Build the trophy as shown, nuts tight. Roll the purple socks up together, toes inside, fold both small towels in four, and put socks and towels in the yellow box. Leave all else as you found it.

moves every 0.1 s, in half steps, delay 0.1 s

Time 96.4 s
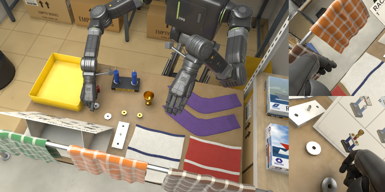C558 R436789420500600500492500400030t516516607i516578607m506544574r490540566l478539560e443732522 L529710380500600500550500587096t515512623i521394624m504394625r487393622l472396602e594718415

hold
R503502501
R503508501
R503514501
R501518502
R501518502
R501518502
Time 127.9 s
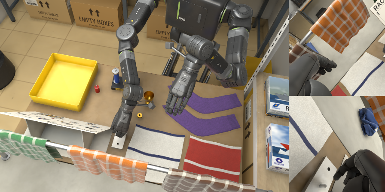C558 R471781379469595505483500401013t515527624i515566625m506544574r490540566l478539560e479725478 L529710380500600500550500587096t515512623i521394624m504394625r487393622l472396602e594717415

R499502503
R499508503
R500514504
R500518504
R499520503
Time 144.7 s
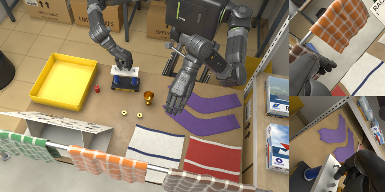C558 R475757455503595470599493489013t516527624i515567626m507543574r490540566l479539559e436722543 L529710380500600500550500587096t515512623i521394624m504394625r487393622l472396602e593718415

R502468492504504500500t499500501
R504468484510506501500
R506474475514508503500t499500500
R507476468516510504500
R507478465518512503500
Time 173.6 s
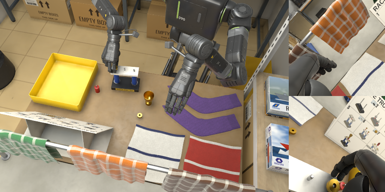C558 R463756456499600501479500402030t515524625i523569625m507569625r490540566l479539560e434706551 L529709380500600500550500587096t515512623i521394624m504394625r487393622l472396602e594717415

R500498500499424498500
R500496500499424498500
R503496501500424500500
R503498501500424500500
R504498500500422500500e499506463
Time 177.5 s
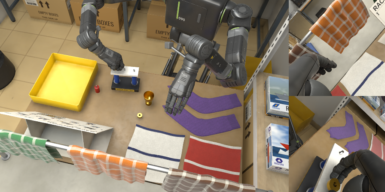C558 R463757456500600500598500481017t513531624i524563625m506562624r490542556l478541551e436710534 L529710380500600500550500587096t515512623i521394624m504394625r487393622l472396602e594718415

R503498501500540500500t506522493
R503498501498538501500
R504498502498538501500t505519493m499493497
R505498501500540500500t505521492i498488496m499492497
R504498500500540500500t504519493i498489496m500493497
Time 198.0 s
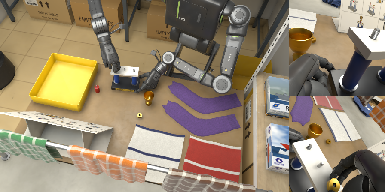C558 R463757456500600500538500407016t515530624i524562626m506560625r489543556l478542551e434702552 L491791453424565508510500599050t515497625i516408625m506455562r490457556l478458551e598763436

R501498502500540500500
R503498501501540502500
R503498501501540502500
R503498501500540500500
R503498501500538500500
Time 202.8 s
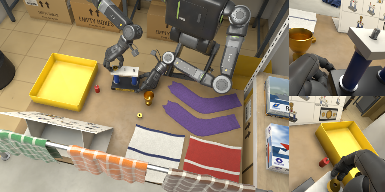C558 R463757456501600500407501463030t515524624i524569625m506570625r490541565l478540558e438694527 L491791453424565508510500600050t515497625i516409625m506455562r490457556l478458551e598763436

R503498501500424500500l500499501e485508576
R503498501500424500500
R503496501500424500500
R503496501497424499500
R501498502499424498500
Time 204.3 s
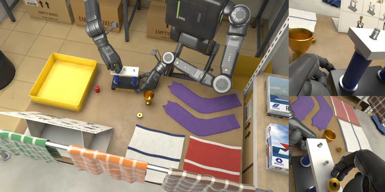C558 R463757456500600500570500428030t515524624i524569625m506570625r490540566l478539560e434702547 L491791453424565508510500600050t515497625i516409625m506455562r490457556l478458551e598763436

R504496500500424500500e507502438
R504498500500424500500
R503498501500432500500
R503500501500446500500
R503496501500464500500
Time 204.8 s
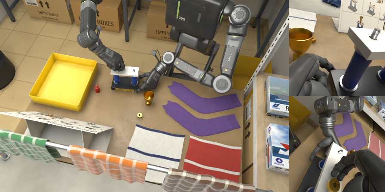C558 R463757456501600500599499485030t515524624i524569625m506570625r490540566l478539560e436703532 L491791453424565508510500599050t515497625i516409625m506455562r490457556l478458551e598763436

hold
hold
hold
Rt500505500i500495500m500495500
R503498501
Ri500494500m500495500
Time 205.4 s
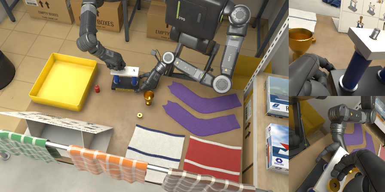C558 R463757456501600500600499500028t515525624i524568626m506569625r490540566l478539560e437704528 L491791453424565508510500600050t515497625i516409625m506455562r490457556l478458551e598763436

Rt500501500i500494500m500495500
Rt500499500i500494500m500495500
Ri499500500m500495500
Rt501511497i499494498m500497498r500500499l501500499
Rt502522493i498490496m499493496r500500497l501501497
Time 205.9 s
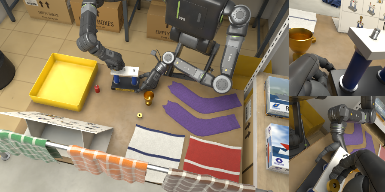C558 R463757456501600500600499500021t515526624i524562626m506562626r490540566l478539560e437704528 L491791453424565508510500600050t515497625i516409625m506455562r490457556l478458551e598763436

Rt503525492i498487496m499491495
Rt502519494i498489496m500492496r500500497l501501497
Rr500500497l501500498
Rm500492497l500500498
Rr500500497l500500498
hold
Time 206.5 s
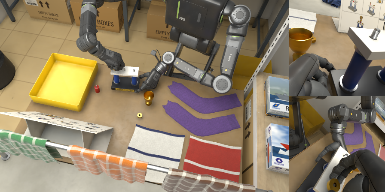C558 R463757456501600500600499500017t514530624i524562625m506562625r490540560l479540554e437704528 L491791453424565508510500600050t515497625i516409625m506455562r490457556l478458551e598763436

Rt503518494r500501497l500501498
hold
R503498501499506503500
R503498501499516503500r500501498l500501498
R501496502500528500500
R501496502500536500500
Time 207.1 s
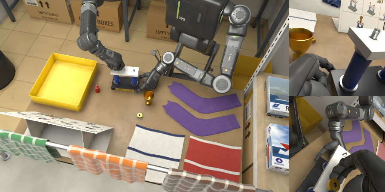C558 R463757456500600500600500493017t514530624i524562625m506562625r490541557l478541551e437704529 L491791453424565508510500600050t515497625i516409625m506455562r490457556l478458551e598763436

R503498501500538500500t503519494i498488496m499491496r500502499e493494535
R503498501500540500500t504522492i497487495m499490495
R503498501500540500500t504525491i497485495m499489495
R503496501500540500500t504518495i498489497m500493497
R503496501498540501500
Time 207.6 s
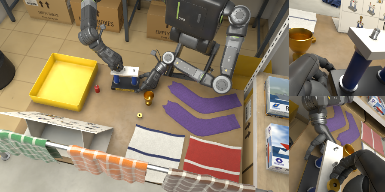C558 R463757456500600500592500461016t514530624i524562625m505561624r490543556l478542551e435703537 L491791453424565508510500600050t515497625i516409625m506455562r490457556l478458551e598763436

R503498501498538501500
R504498502500538500500t503518494i498488496e498492532
R504498502500540500500
R503498501500540500500
R503498501500540500500t504521493i497487496m500491497
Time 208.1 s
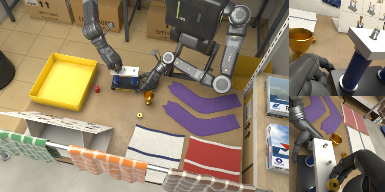C558 R463757456500600500574500432017t514530624i525562626m506561625r490543556l478542551e434702545 L491791453424565508510500599050t515497625i516409625m506455562r490457556l478458551e598763436

R503498501500538500500t503518494i497489496m500493497
R503498501498540501500
R503498501498540501500e501488521
R503498501500540500500
R503498501500538500500
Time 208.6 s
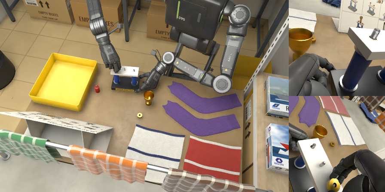C558 R463757456500600500547500412017t514530624i523562626m506561625r490543556l478542551e434700551 L491791453424565508510500600050t515497625i516409625m506455562r490457556l478458551e598763436

R503498501500540500500
R501498502501540502500
R503498501501540502500
R503498501500540500500e503486501
R503498501500540500500
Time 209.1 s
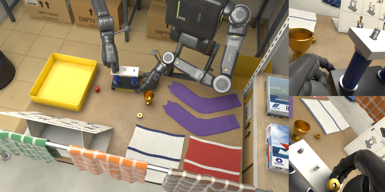C558 R463757456500600500515500401017t514530624i523562626m506561625r490543556l478542551e435698554 L491791453424565508510500600050t515497625i516409625m506455562r490457556l478458551e598763436

R503498501500540500500
R503498501500540500500t504521493i498487496m500492497
R503498501500540500500t503518494i499489496m500493497
R503498501500538500500
R503498501500540500500
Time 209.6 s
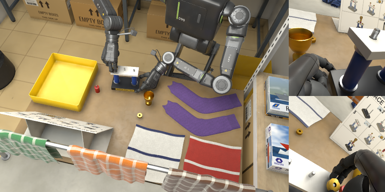C558 R463757456500600500480500402017t515530624i524562626m507561625r490543556l478542551e435696552 L491791453424565508510500600050t515497625i516408625m506455562r490457556l478458551e598764435

R503498501500540500500
R503498501500540500500
R503498501501538502500
R503498501501540502500
R503498501500540500500
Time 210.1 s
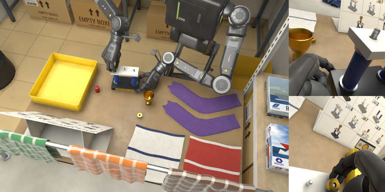C558 R463757456500600500449500414017t514530624i525562625m507561625r490543556l478542551e435696546 L491791453424565508510500600050t515497625i516409625m506455562r490457556l478458551e598764435

R503498501500540500500
R503498501500540500500e507484461
R503498498501538502500
R502496499501540502500
R503498501500540500500t504520494i497488496m499492497
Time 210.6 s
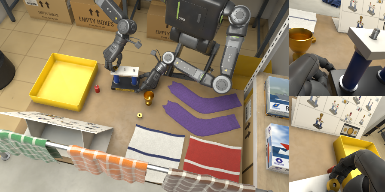C558 R463757456500600500423500436017t514529624i525561625m507561625r490543556l478542551e436693537 L491791453424565508510500600050t515497625i516408625m506455562r490457556l478458551e598763436

R503498501500540500500t505523492m499491496
R503498501500538500500t505526491i497486495m499490496
R502498499500538500500t504519494i498489496m500494497
R502498499502540499500t504520494i498488496m500493497
R502498499502540499500
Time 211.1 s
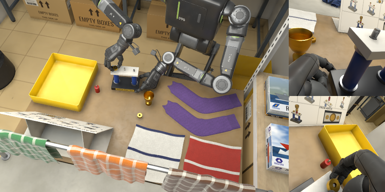C558 R463757456500600499406500465017t515529624i524562625m506561624r490543556l478542551e439693527 L491791453424565508510500600050t515497625i516408625m506455562r490457556l478458551e598763436

R502498499501538502500t504523492i498487496m500492497e516494460
R503498501501538502500t504526490i497486495m500491496
R503498501500532500500t505527490i497485495m499490496
R502498499500524500500
Rt504523492i498486495m499491496
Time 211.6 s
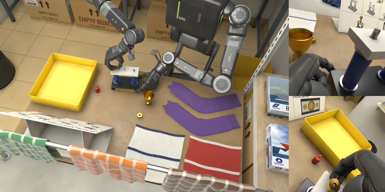C558 R463757456500600500400500496016t515530624i524562626m506561625r490543556l478542551e441692519 L491791453424565508510500599050t516497625i516409625m506455562r490457556l478458551e598763436

Rt504526491i498485495m500491496
R503498501500502500500t505527490i498485494
hold
R502498499500500500500
Rt502514496i498492498m500495498
Rt499500500i500500501m500499500
Rt500499500i500501500m500501500
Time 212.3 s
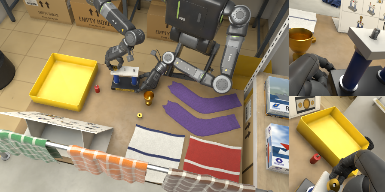C558 R463757456500600500400500500018t514529624i524562626m506561625r490543556l478542551e442693517 L491791453424565508510500600050t515497625i516408625m506455562r490457556l478458551e598763436

R503498501t500499500i500502500m500502500
Rt501499500m500502500
Rt501498500i500503500m500503500
Rt501495500i500506500m500506500r500499504l500499503
Rt500496500
Rt500499500r500498507l501498506
Ri499501499m501502500l501499504
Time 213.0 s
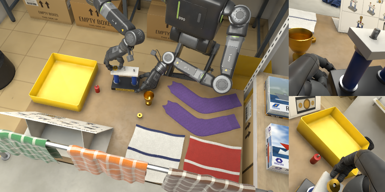C558 R463757456500600500400500500030t515523624i524569626m506568625r490542559l478541553e442693517 L491791453424565508510500600050t515497625i516409625m506455562r490457556l478458551e598763436

R503498501500492500500r500501503l500500503
R503498501500478500500r500500502l500500502
R503496501500460500500r500500502l501499502
R503496501500440500500l501499502
R503496501500428500500r500499501e477500567
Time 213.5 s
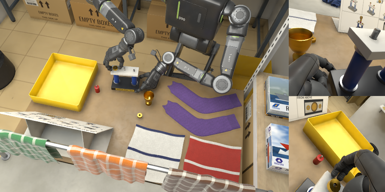C558 R463757456500600500401500486031t515524624i523569625m507570625r490541564l478539558e441693521 L491791453424565508510500599050t515497625i516409625m506455562r490457556l478458551e598763436

R502498503498426501500r500499501
R502498503498424501500e482502579
R503498501500424500500
R503496501500424500500
R503496501499426498500
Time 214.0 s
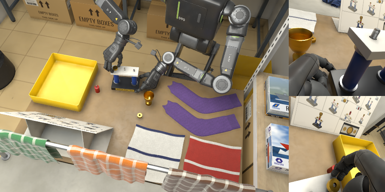C558 R463757456500600501429500429031t515524624i523570625m507570625r490540566l479539559e436693538 L491791453424565508510500600050t515497625i516409625m506455562r490457556l478458551e598763436

R503498501499424498500
R503498501499424498500e499510552
R503498501500426500500
R501498502500424500500
R500498500499424498500
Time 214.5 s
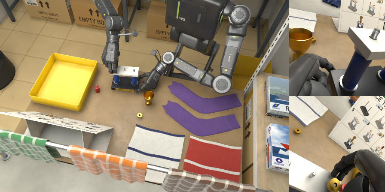C558 R463757456500600501486501401031t515524624i523570625m507570625r490540566l479539559e435696552 L491791453424565508510500600050t515497625i516409625m506455562r490457556l478458551e598763436

R502496499497424499500
R502496499497424499500
R503498501498422501500
R503498501500424500500e498508466
R504498500500424500500
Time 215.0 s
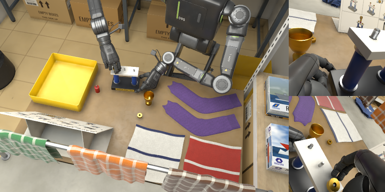C558 R463757456500600500549500413031t515524624i523570625m507570625r490540566l479539559e435700551 L491791453424565508510500600050t515497625i516409625m506455562r490457556l478458551e598763436

R503496501500422500500
R503498501500422500500
R503498501500424500500e506506440
R503498501500424500500
R503498501500432500500
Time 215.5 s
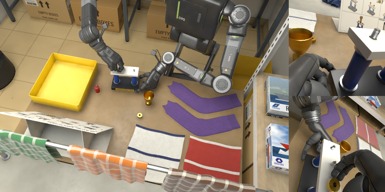C558 R463757456500600500592500461031t515524624i523570625m507570625r490540566l479539559e435702539 L491791453424565508510500600050t515497625i516409625m506455562r490457556l478458551e598763436

R503498501500446500500
R503498501501464502500
hold
hold
hold
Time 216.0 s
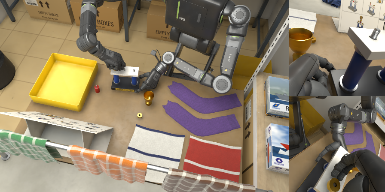C558 R463757456500600500600500501031t515524624i523570625m507570625r490540566l479539559e437703528 L491791453424565508510500600050t515497625i516409625m506455562r490457556l478458551e598763436

Rt500505500i500496500m500496500
hold
Rt500505500m500496500
Rt500504500i500496500m500496500
Rt500499500m500496500
Rt500499500i500496500m500495500
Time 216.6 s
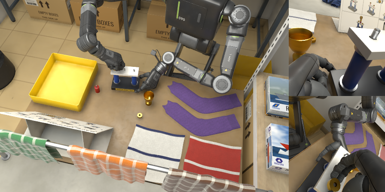C558 R463757456500600501600500500021t515529625i524565625m507565625r490540566l479539559e437703528 L491791453424565508510500599050t515497625i516409625m506455562r490457556l478458551e598763436

Rt500507498i500498499m500498499
Rt502520494i499493497m499493496r500500498l500501498
Rt503531488i498487495m499488493r500500497l500500497
Rt504531487i498486495m499486493l501500497
Ri498485495r500500497l501501497
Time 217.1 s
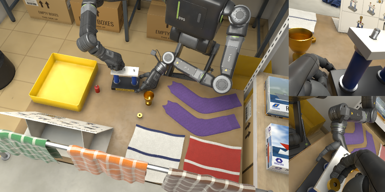C558 R462757456500600500600500500017t515531624i524563625m506562624r490540564l479539558e437703528 L491791453424565508510500600050t515497625i516409625m506455562r490457556l478458551e598763436

Rt504529488r500500497l501501498
Rl500500498
Rr500500497l500500498
hold
Rr500501497l500501498
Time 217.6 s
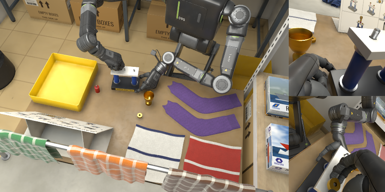C558 R462757456500600501600500500016t514531624i524563625m506562624r491540559l479540554e437703528 L491791453424565508510500600050t515497625i516409625m506455562r490457556l478458551e598763436

R504496502500508500500
R504496502500516500500
R504496502498526501500t505529488m500487495r499501499l500501499e494494525
R504496502498534501500
R503496501500540500500
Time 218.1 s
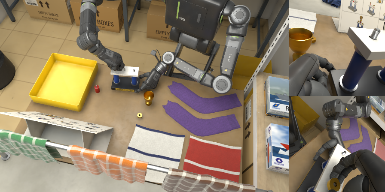C558 R463757456500600500599500488016t514531624i524563625m507562624r490541557l479541552e436703531 L491791453424565508510500599050t515497625i516409625m506455562r490457556l478458551e598763436

R503496501500540500500r500501499
R503496501500540500500
R504496502500540500500e495492535
R504496502500540500500
R505496501498540501500
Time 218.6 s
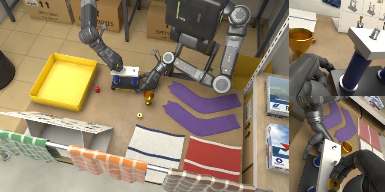C558 R463757456500600501589500455016t514531624i525563625m507562625r490542556l478542551e435702539 L491791453424565508510500599050t515497625i516409625m506455562r490457556l478458551e598763436

R504496500498538501500t506530488i497485495r500501499
R504496500500540500500
R504496500500540500500
R503496501500540500500
R503498501500538500500e499488526
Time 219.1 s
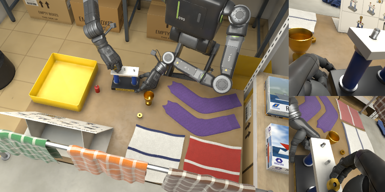C558 R463757456500600500569500427016t515531624i524562625m507562625r490543556l478542551e434701547 L491791453424565508510500599050t515497625i516409625m506455562r490457556l478458551e598763436

R504498500500538500500
R504496500498540501500
R504496500498540501500
R503498501500540500500t506531487
R504498500500540500500
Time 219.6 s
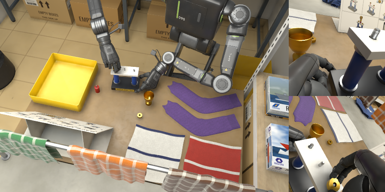C558 R463757456500600500541500409016t515531624i524562625m507562625r490543556l478542551e435698552 L491791453424565508510500599050t515497625i516408625m506455562r490457556l478458551e598763436

R504498500501540502500e501488506
R503498501501538502500
R504498500501538502500
R504498500500540500500
R504498500500540500500
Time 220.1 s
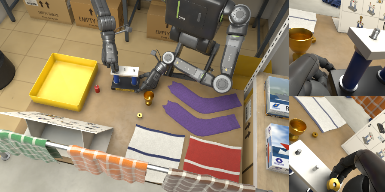C558 R463757456500600500508500400016t515531624i524562625m507562625r490543556l478542551e435696553 L491791453424565508510500599050t515497625i516409625m506455562r490457556l478458551e598763436

R503498501500540500500e503488489
R504498500501540502500
R504498500501540502500
R503496498499540503500
R502496499499540503500
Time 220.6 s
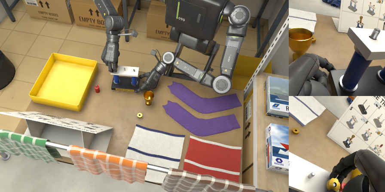C558 R463757456501600500474500404016t515531624i524562625m507562625r490543556l478542551e435694551 L491791453424565508510500599050t515497625i516409625m506455562r490457556l478458551e598764435

R503498498501538502500
R503498498500540500500
R502498499500540500500
R502496499501540502500
R503496498501540502500
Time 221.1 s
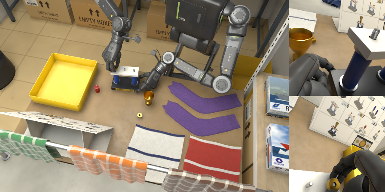C558 R463757456501600499443500418016t515531624i524563625m507562625r490543556l478542551e436693544 L491791453424565508510500600050t515497625i515408625m506455562r490457556l478458551e598764435

R502498499501540502500
R502498499501540502500e508488458
R502498499501538502500
R502498499501540502500
R502498499500540500500
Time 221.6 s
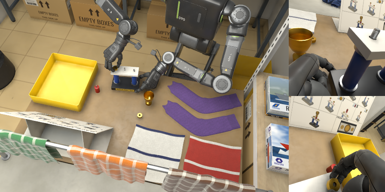C558 R463757456500600499419500441016t515531624i524563625m507562625r490543556l478542551e437691535 L491791453424565507510500600050t515497625i515409625m506455562r490457556l478458551e598763436

R502496499502540499500
R502496499503540501500
R502498499501540502500e513492460
R502498499501540502500
R502496499501540502500
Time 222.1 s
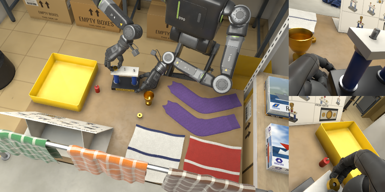C558 R463757456500600499404500471016t515531624i524563625m507561625r490543556l478542551e440691525 L491791453424565507510500600050t516497625i515409625m506455562r490457556l478458551e598763436

R502498499503540501500
R502498499501534502500
R502496499500524500500
R500496500500514500500
hold
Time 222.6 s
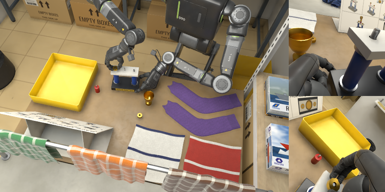C558 R463757456500600499400500498016t515531624i524563625m507562625r490543556l478542551e442691518 L491791453424565507510500600050t516497625i515409625m506455562r490457556l478458551e598763436

hold
Rt505524491i497488495m499491496
Rt502508498i499496499m500497499
Rt500499500i500501500m500501500
Ri501501500
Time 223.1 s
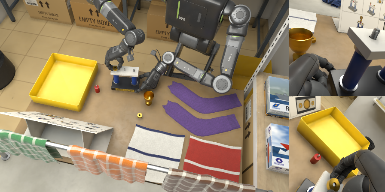C558 R463757456500600499400500500019t516529624i524563625m507562625r490543556l478542551e442691517 L491791453424565507510500600050t516497625i515409625m506455562r490457556l478458551e598763436

Rt500499500i500502500m500502500
R503498501t500499500i500502500m500502500
Rt500495499i500505500m500506500r500499501l500499501
Ri500504500r500499502l500499504
Rt500497500r500499505l500499503
Rt500500501r500499504l501499506
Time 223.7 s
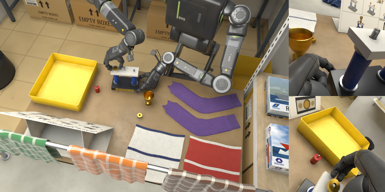C558 R463757456500600500400500500030t515523624i524569625m507569625r490542557l478541553e442691517 L491791453424565507510500600050t516497625i515409625m506455562r490457556l478458551e598763436

R503498501500498500500r500499507
R503498501500484500500t500501500r500499505
R503498501500470500500r500499504l500500502e493492523
R503496501500450500500
R502496503500434500500l500499501
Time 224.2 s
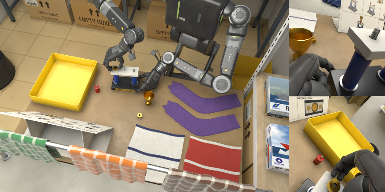C558 R463757456500600500401500486030t515524624i524569625m507569625r490540565l479540559e442691519 L491791453424565507510500600050t516497625i516409625m506455562r490457556l478458551e598763436

R502496503500426500500
R502498503500424500500e480504575
R503498501498424501500 L503498501501502502500
R502496499498424501500
R503498501500426500500
